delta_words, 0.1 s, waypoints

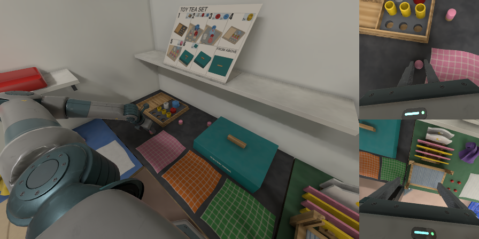R 475 237 -1, 0 100 0, 79 0 -62, 128. L -192 596 550, 18 91 38, 91 0 -42, 34. Base. Head 38 42. Camera 1384, 0 67 74, 100 0 0

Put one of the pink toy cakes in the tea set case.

R right 0 tipaway 0 L right 1 tipaway 0 close 9 B500500500 E495499
